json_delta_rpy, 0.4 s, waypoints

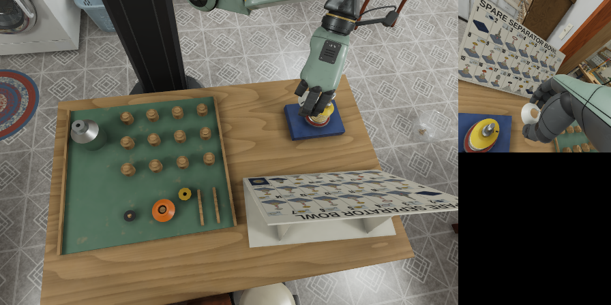R 518 460 184, 0 0 -100, 89 -46 0, 49, tips 20 21 149, 32 89 150, 8 89 150, -13 52 67. Base. Camera 821 172 707, -34 11 -94, 15 99 6

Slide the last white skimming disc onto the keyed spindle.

{"arm": {"position": {"x": -16.6, "y": 66.4, "z": 7.3}, "rotation": {"roll": 0.3, "pitch": 0.3, "yaw": -13.0}, "grip": 0.30, "thumb": {"thumb_x": 1.0, "thumb_y": 15.9, "thumb_z": -2.3}, "index": {"index_x": -1.1, "index_y": -8.2, "index_z": -1.2}, "middle": {"middle_x": 0.0, "middle_y": -8.1, "middle_z": -1.9}, "ring": {"ring_x": 0.0, "ring_y": 0.0, "ring_z": -0.1}}}
